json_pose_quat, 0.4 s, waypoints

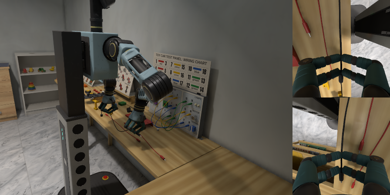R 143 -241 71, -24 -3 -97, 96 11 -24, 0, tips 19 -6 110, 19 8 110, -19 9 108, -19 -10 108. L 148 79 72, -5 3 -100, -99 10 5, 0, tips 19 7 109, 19 -7 109, -19 -9 109, -19 9 109. Base. Camera -374 -1023 593, 57 76 -31, 80 -59 5
{"right": {"position": [0.143, -0.241, 0.071], "rotation": [0.082, -0.662, -0.739, 0.092], "gripper": 0.000, "thumb": [0.019, -0.006, 0.110], "index": [0.019, 0.008, 0.110], "middle": [-0.019, 0.009, 0.108], "ring": [-0.019, -0.010, 0.108]}, "left": {"position": [0.148, 0.079, 0.072], "rotation": [0.008, 0.672, -0.740, -0.029], "gripper": 0.000, "thumb": [0.019, 0.007, 0.109], "index": [0.019, -0.007, 0.109], "middle": [-0.019, -0.009, 0.109], "ring": [-0.019, 0.009, 0.109]}, "base": [0.000, 0.000, 0.000]}

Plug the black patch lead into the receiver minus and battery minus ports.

{"right": {"position": [0.180, -0.172, 0.120], "rotation": [0.127, -0.471, -0.865, 0.117], "thumb": [0.019, -0.003, 0.108], "index": [0.019, 0.003, 0.107], "middle": [-0.019, 0.007, 0.107], "ring": [-0.019, -0.007, 0.107]}, "left": {"position": [0.168, 0.102, 0.137], "rotation": [0.014, 0.555, -0.825, -0.107], "thumb": [0.019, 0.005, 0.108], "index": [0.019, -0.004, 0.107], "middle": [-0.019, -0.006, 0.107], "ring": [-0.019, 0.006, 0.107]}}
